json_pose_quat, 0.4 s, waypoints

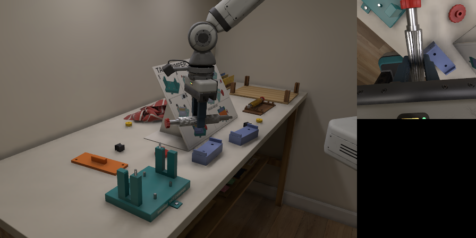R 265 547 156, 0 0 -100, 100 -2 0, 25. Base. Camera -431 866 437, 88 -33 -34, -34 -94 2
{"arm": {"position": [0.265, 0.547, 0.156], "rotation": [0.002, -0.715, -0.699, 0.000], "gripper": 0.025}, "base": [0.000, 0.000, 0.000]}

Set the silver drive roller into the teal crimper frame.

{"arm": {"position": [0.206, 0.664, 0.156], "rotation": [0.003, -0.534, -0.845, -0.001], "gripper": 0.000}}
